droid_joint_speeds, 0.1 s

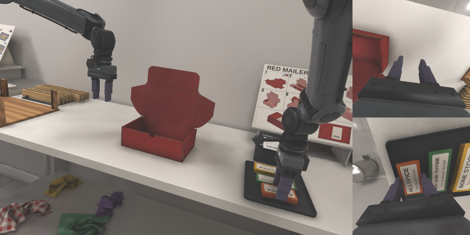R joints -45 25 12 87 -33 -37 117, 70 -442 35, 0 0 -100, 100 6 0, 51. L joints -10 48 -43 119 -60 -61 114, 169 223 169, 0 0 -100, 0 100 0, 43. Torso joints 758. Base. Camera -574 -298 398, 91 27 -31, 31 -94 11

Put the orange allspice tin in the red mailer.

[-0.48, 0.05, 0.37, 0.91, -0.52, -0.30, 0.49, 0.56, 0.00, 0.00, -0.01, -0.02, 0.05, 0.01, -0.04, 0.55, 0.008, 0.000, 0.000, 0.00]
